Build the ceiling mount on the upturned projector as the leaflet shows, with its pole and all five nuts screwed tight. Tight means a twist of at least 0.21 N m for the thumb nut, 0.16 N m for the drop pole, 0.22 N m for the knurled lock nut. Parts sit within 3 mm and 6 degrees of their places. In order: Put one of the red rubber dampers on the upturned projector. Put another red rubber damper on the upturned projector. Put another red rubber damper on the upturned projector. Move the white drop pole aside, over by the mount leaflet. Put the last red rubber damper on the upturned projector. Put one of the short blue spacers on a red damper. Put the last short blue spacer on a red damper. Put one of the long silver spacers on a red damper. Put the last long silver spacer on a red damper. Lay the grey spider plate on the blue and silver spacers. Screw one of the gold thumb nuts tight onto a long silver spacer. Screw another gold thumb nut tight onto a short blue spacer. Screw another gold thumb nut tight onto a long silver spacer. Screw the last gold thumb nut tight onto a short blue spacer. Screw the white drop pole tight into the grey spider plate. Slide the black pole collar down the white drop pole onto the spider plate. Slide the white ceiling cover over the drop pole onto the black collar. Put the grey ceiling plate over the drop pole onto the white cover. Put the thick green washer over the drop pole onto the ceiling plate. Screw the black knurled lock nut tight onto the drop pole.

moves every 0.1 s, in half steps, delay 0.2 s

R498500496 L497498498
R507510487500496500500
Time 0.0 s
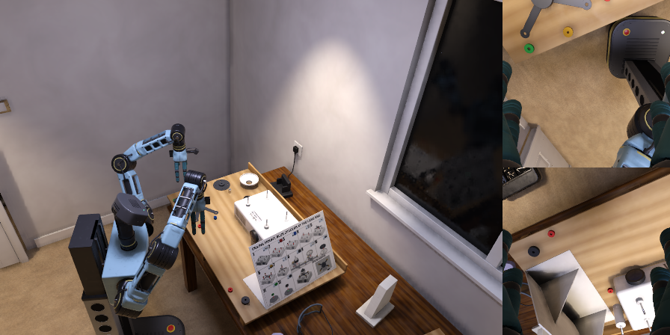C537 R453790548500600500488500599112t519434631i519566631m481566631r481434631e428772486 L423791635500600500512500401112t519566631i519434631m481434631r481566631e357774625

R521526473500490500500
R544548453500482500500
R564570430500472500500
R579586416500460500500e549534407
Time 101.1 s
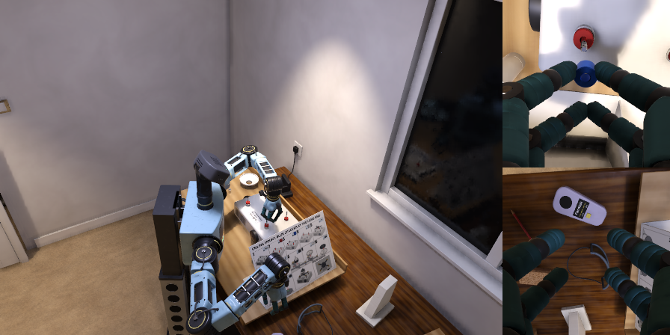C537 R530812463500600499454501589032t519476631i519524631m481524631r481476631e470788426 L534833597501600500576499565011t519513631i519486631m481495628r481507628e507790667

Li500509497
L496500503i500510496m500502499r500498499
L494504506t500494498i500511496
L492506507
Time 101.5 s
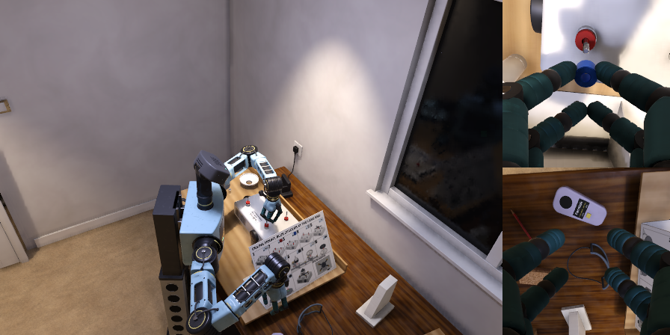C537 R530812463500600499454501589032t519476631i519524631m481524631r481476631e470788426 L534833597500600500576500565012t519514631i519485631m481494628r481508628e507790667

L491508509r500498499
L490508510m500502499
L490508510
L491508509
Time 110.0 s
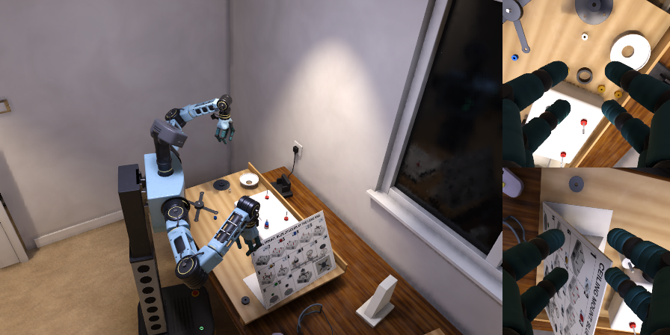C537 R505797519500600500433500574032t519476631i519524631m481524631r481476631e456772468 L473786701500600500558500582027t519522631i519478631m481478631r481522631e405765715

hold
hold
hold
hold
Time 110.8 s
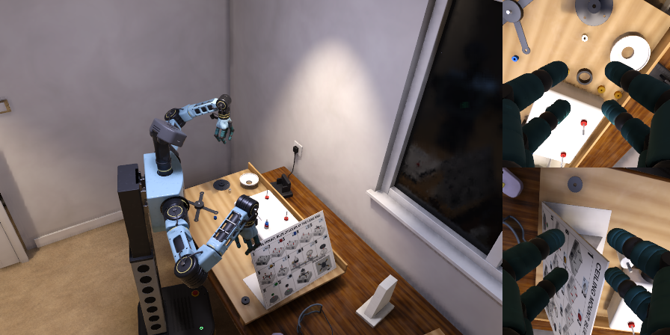C537 R504796519500600499433501574031t519476631i519524631m481524631r481476631e456772468 L472786702500600500558500582027t519522631i519478631m481478631r481522631e405765715

R462544616501508501500i500502501
R454552636500510500500t500498501
R450556646501510499500m500502501
R449558650503510500500e610506576
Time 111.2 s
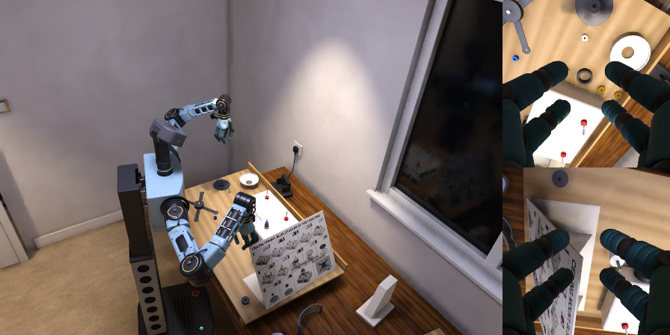C537 R501801530500600499434500576024t519479631i519519630m481520630r481480630e461772471 L472786702500600500558500582027t519522631i519478631m481478631r481522631e405765715

R448558651503512500500i500501500e614506592
R448558651503512500500
R448558651503514500500
R448558651503514500500
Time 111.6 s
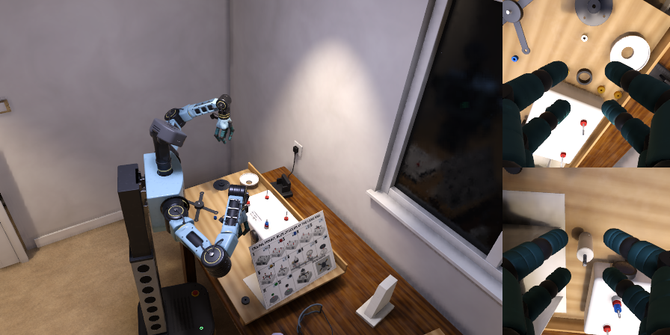C537 R493810554500600499439501579027t519478631i519521631m481522631r481478631e479773482 L472786702500600500558500582027t519522631i519478631m481478631r481522631e405765715

R448558651504514501500
R449558650504514501500e562520655
R449558650504514498500
R449556650504514498500
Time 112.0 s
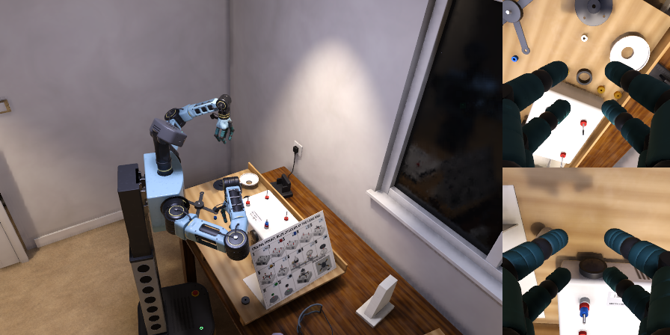C537 R486820579500600498446502584027t519478631i519522631m481522631r481478631e496776505 L472786702500600500558500582027t519522631i519478631m481478631r481522631e404765715

R449556650504512498500
R449558650504512498500
R449560650504512498500
R450564646504512498500
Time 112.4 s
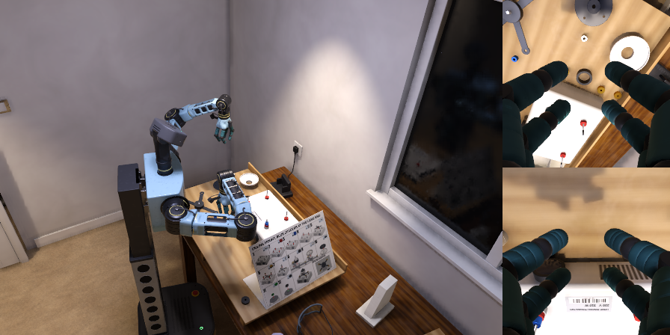C537 R478829603500600498452501588027t519478631i519522631m481522631r481478631e502779532 L472786702500600500558500582027t519522631i519478631m481478631r481522631e404765715

R452572641504512498500
R458588623504510498500
R465602601504508498500e446542595
R476602566504506498500e458538562
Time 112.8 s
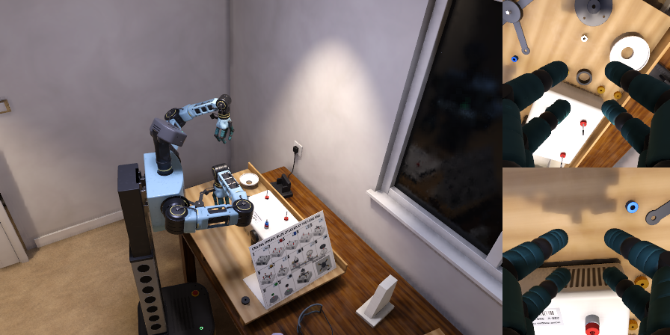C537 R470840628500600498458502591027t519478631i519522631m481522631r481478631e497785557 L472786702500600500558500582027t519522631i519478631m481478631r481522631e404765715

R487588537504504498500e470536535
R495558514
hold
hold
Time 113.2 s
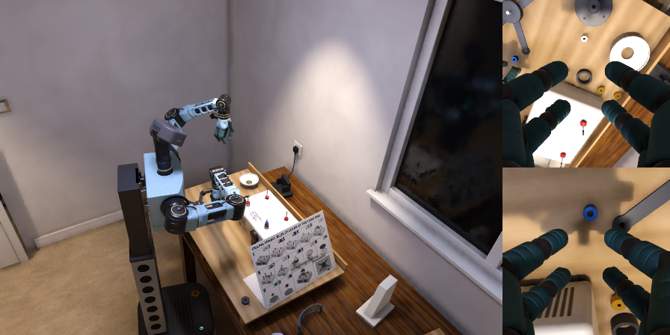C537 R466856641500600498462501593027t519478631i519522631m481522631r481478631e490791570 L472786702500600500558500582027t519522631i519478631m481478631r481522631e405765715

hold
hold
R500500497
R500508497
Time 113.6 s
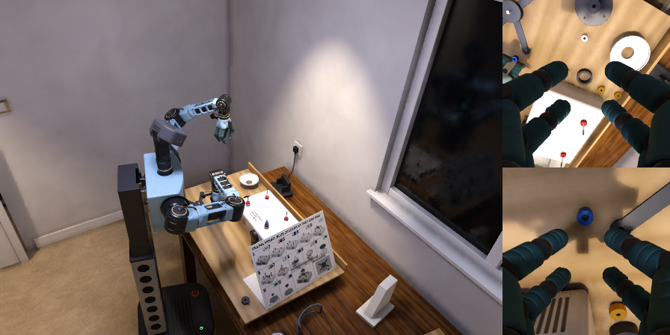C537 R466859642500600500462500593027t519478631i519522631m481522631r481478631e489793570 L472786702500600500558500582027t519522631i519478631m481478631r481522631e405765715

R498524496
R498542496
R498556496503502500500
R500560497
R500558497
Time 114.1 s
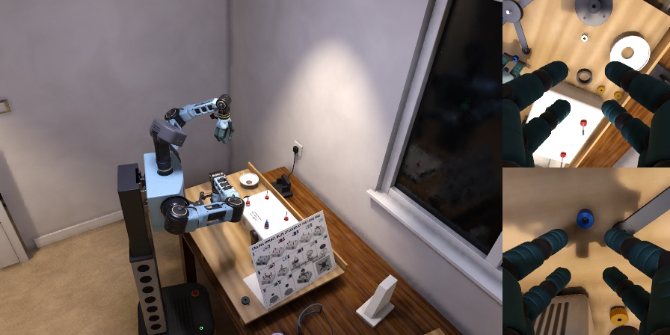C537 R466863642500600500462500593027t519478631i519522631m481522631r481478631e488794570 L472786702500600500558500582027t519522631i519478631m481478631r481522631e405765715

R499544499
hold
hold
hold
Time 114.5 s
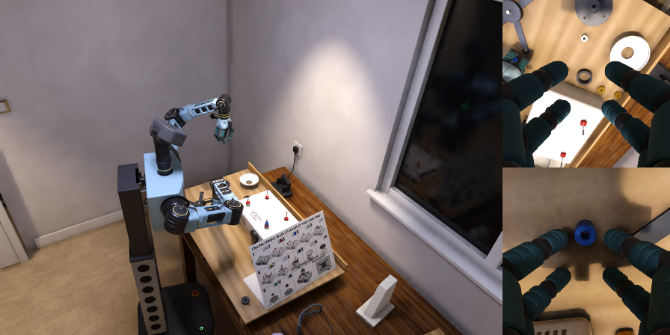C537 R466872642500600501463500593027t519478631i519522631m481522631r481478631e487799570 L472786702500600500558500582027t519522631i519478631m481478631r481522631e405765715

hold
Rt500510500i500490500m500489500r500510500
Rt500506498i500491497m500490497r500509497
R500500497500500500500t500515494i500478491m500478491r500521491
Rt500521490i500468483m500469482r500531483
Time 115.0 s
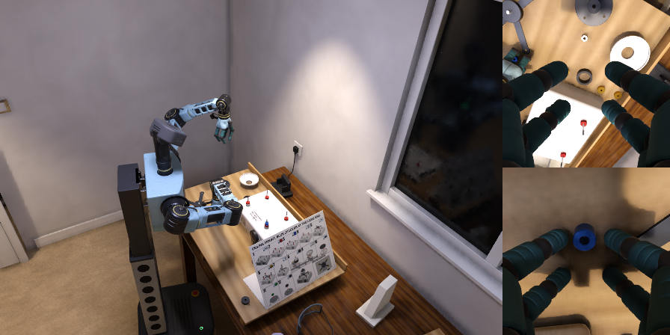C537 R466873642500600501463499593024t519480631i519520631m481520631r481480631e486800570 L472786702500600500558500582027t519522631i519478631m481478631r481522631e405765715

Rt500522490i500468482m500472483r500528484
Rm500478486r500522487
Rm500478487
hold
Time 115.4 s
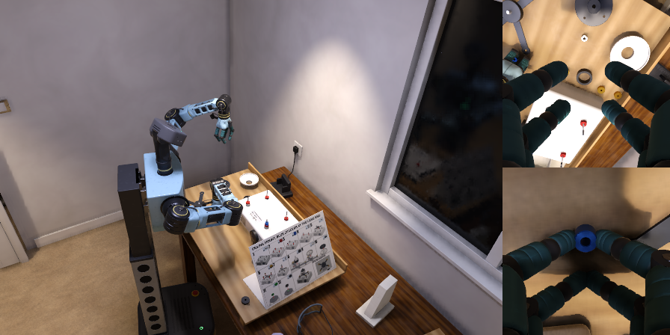C537 R466873642500600501463499593011t519486629i519513630m481505626r481495626e486800570 L472786702500600500558500582027t519522631i519478631m481478631r481522631e405765715

hold
R497474497
R500444497499500499500
R508406500e517456500
R523382499e523440497
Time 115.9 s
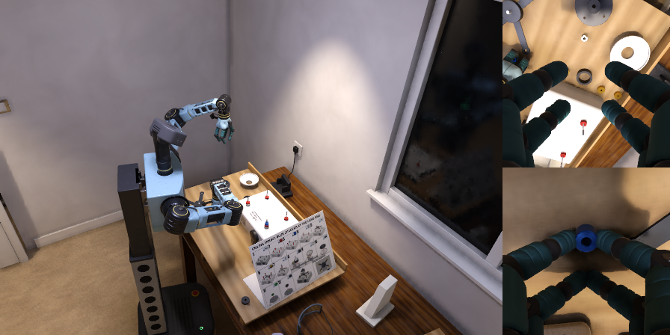C537 R466872642500600501463499593011t519487629i519514630m481505627r481495626e487799570 L472786702500600500558500582027t519522631i519478631m481478631r481522631e405765715

R547368503
R571368504
R595380507
R616396508
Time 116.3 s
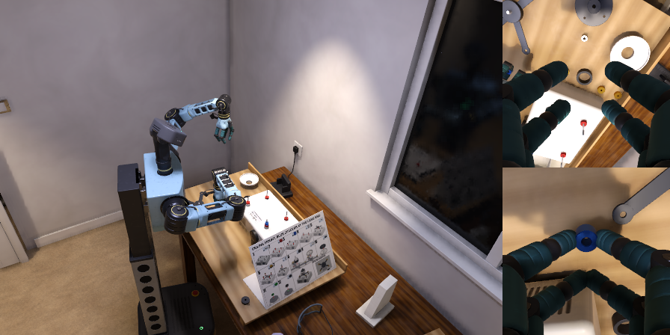C537 R470853642501600500463500593011t519487629i519514630m481505627r481495626e490791569 L472786702500600500558500582027t519522631i519478631m481478631r481522631e405765715

R632414509
R640428509
R642440510
R635452509
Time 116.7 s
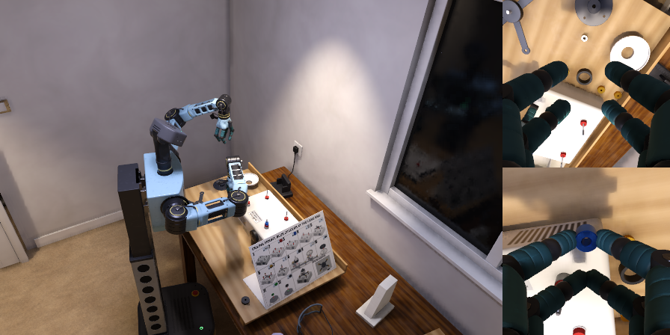C537 R489837644500600500463500593011t519487629i519514630m481505627r481495626e493783567 L472786702500600500558500582027t519522631i519478631m481478631r481522631e405765715

R605482505
R569512502
R535522498
hold
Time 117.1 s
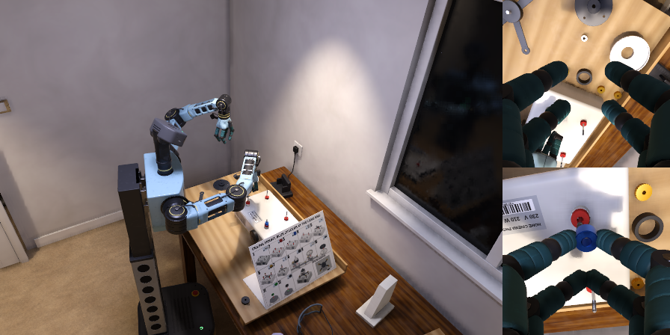C537 R510831646499600500463500593011t519487629i519514630m481505627r481495626e491778571 L472786702500600500558500582027t519522631i519478631m481478631r481522631e404765715

hold
R500502497
hold
hold
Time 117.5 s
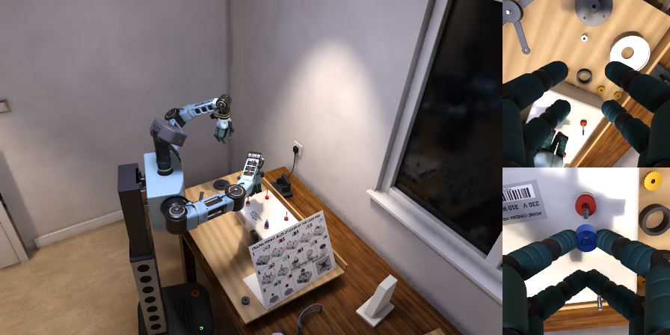C537 R513833646500600500463500593011t519487629i519514630m481505627r481495626e490779572 L472786702500600500558500582027t519522631i519478631m481478631r481522631e404765715

Rt500519491i500468481m500478486
R494500495
R484500491e505498491
R480504489e508496486
R484506491
R490510493
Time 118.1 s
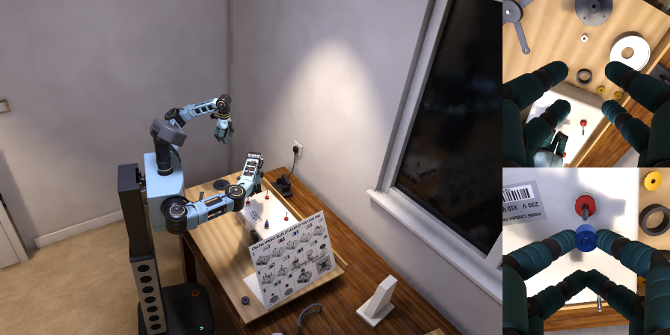C537 R512834646501600500463500593011t519487629i519514630m481505627r481495626e490779572 L472786702500600500558500582027t519522631i519478631m481478631r481522631e404765715

R496512496
R498516496
R498522496501500501500
R498530496
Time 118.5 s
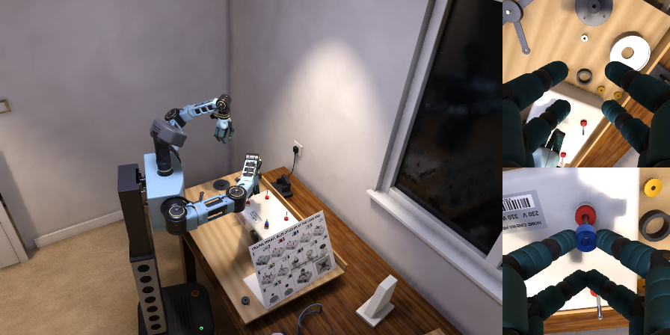C537 R510835645501600500463500593011t519487629i519514630m481505627r481495626e491779570 L472786702500600500558500582027t519522631i519478631m481478631r481522631e405765715

R498544496
R498546496
R497536497
R497520497
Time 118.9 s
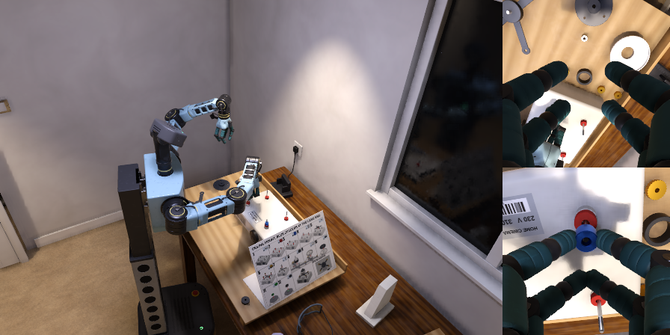C537 R510840645500600500463500593011t519487629i519514630m481505627r481495626e491782570 L472786702500600500558500582027t519522631i519478631m481478631r481522631e405765715

hold
hold
hold
R497498497500498500500t500515494i500475487m500483490r500517491 L503522494
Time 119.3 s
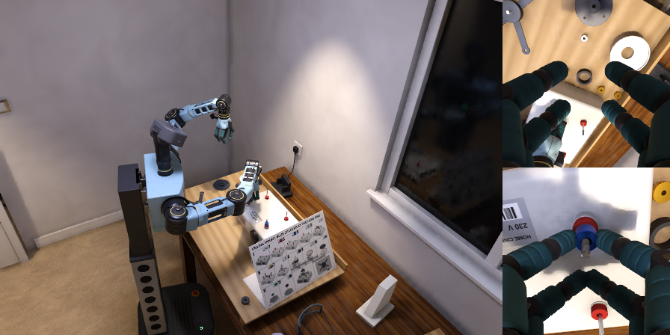C537 R510845645500600500463500593011t519487629i519514630m481505627r481495626e491784570 L472786702500600500558500582027t519522631i519478631m481478631r481522631e405765715

R497496497t500505498i500491496m500494497r500506497 L507550490
Rt500499500i500501500m500501500r500499500 L512588484501502499500
R500492497499500499500t500497500i500503500m500503500r500497500 L518616481
R498474496t500496500i500504500m500504500r500496500 L521636478501504499500
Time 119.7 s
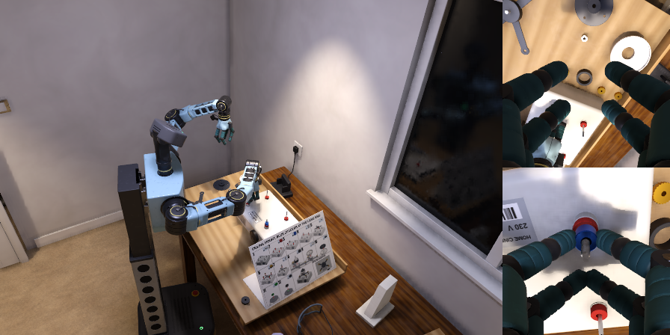C537 R510845645500600500462500593012t519486630i519514630m481505627r481494627e491784570 L472789702500600500558500582027t519522631i519478631m481478631r481522631e404766715

R498448490 L522646477e499520501
R496418469500502500500m500506501r500494501 L521650475500504500500
R495398441t500498501i500503501m500509503r500492503 L521652475
R494400404t500498501i500503501m500509503r500491503 L522652474499504499500
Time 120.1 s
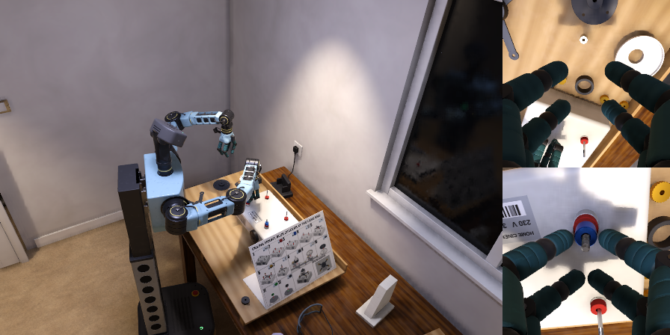C537 R510841645500600500462501593020t519482630i519518630m481509627r481491627e491783570 L476810699500600500559500581028t519522631i519478631m481478631r481522631e403770716

R495412374t500497501m500508502r500492502 L522652474500504497500
R496432353m500505501r500494501e543478362 L521648475
R493448342i500501500r500496501e531482353 L516640480
R491456338m500502501e517486351 L511620486500502497500
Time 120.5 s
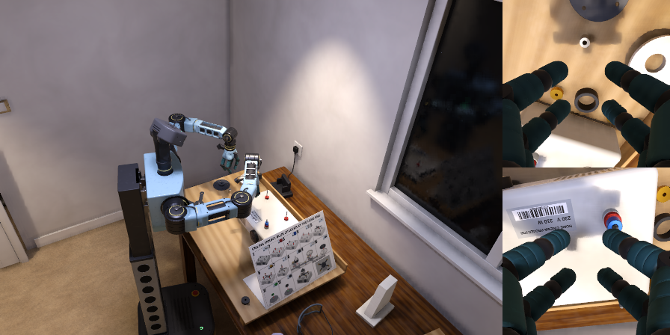C537 R510826633501600501463500593025t519480631i519521631m481518630r481482630e498777556 L480834695499600500560501580028t519522631i519478631m481478631r481522631e407773716

R490460336i500501500e503488351 L505592491
R490462336 L500558494
R490462336
R490462336 L497508497501500499500
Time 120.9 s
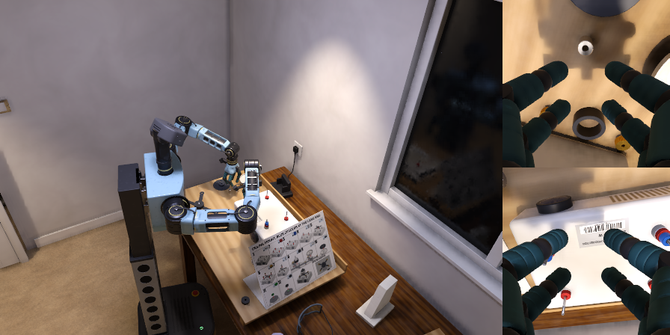C537 R509818608501600501463499593027t519478631i519521631m481522631r481478631e502774531 L483855693499600500561501579028t519522631i519478631m481478631r481522631e413777715

R492464336
R492464336
R492464336
R491462338e410488377
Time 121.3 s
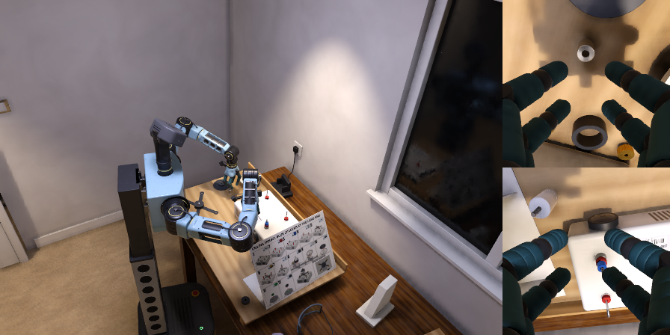C537 R508812582501600501463499593027t519478631i519522631m481522631r481478631e497773507 L482859693500600500562500579028t519522631i519478631m481478631r481522631e414778715

R491462338
R491462338
R490464339
R490464342
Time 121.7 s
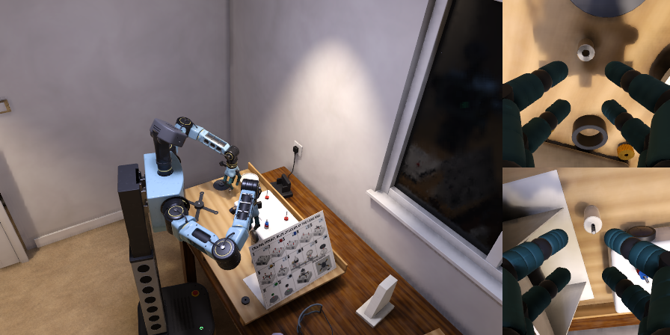C537 R507806556501600501463500593027t519478631i519522631m481522631r481478631e483772486 L483859692500600500562500579028t519522631i519478631m481478631r481522631e414778715

R490466350 L500500500
R491470373
R493476400
R495484438
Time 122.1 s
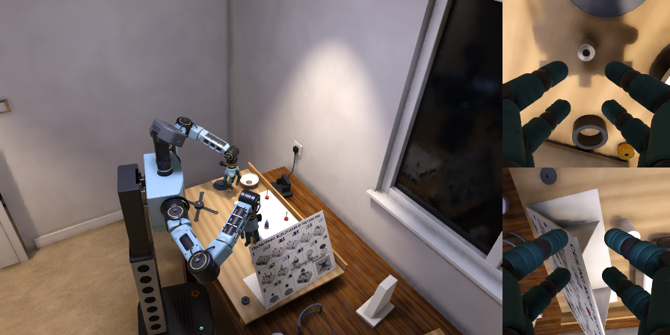C537 R506800530501600501463499593027t519478631i519522631m481522631r481478631e464772472 L483859692500600500561500579028t519522631i519478631m481478631r481522631e414778715

hold
hold
hold
hold
